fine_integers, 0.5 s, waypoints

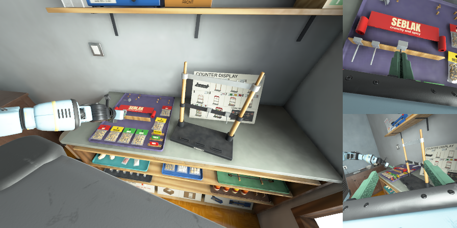R 362 -366 293, 40 90 19, 91 -40 -1, 101. L 520 496 87, 71 14 -69, 20 -98 0, 3. Base. Head 21 42. Camera 113 30 583, 69 26 -67, 35 -94 0
36179,-36568,29345,-13425,-8683,-16130,10100,51980,49638,8697,-28033,-2800,-12090,270,0,0,0,3618,7338

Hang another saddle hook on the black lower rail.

36172,-36581,29345,-13427,-8683,-16130,10100,49989,32004,17377,-28516,-1536,-12419,0,15,27,-3,3628,7340
